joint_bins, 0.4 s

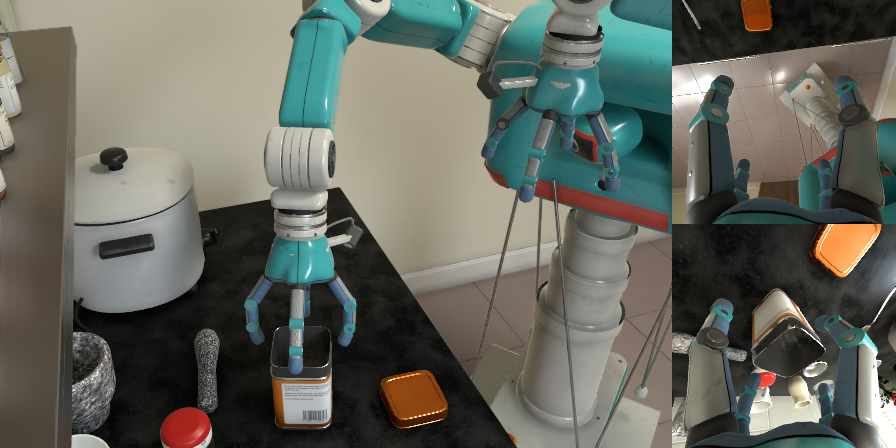R joints 114 42 -126 64 -45 48 173, 658 -215 113, 27 15 -95, 80 51 31, 126, tips 0 -74 123, 51 0 124, 0 73 123, -50 0 124. L joints 120 27 -72 79 -65 98 -10, 419 -23 290, 0 0 -100, 0 -100 0, 126, tips 0 73 123, 73 0 123, 0 -73 123, -73 0 123. Torso joints 307. Camera 1103 131 644, -70 -46 -55, -55 84 -1

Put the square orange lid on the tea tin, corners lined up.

157 133 123 152 133 150 126 238 128 135 128 130 128 128 128 124 128 123 128 128 128 128 128 128 128 128 127 255 128 128 128 128 128 128 128 128 128 128 128 128 128
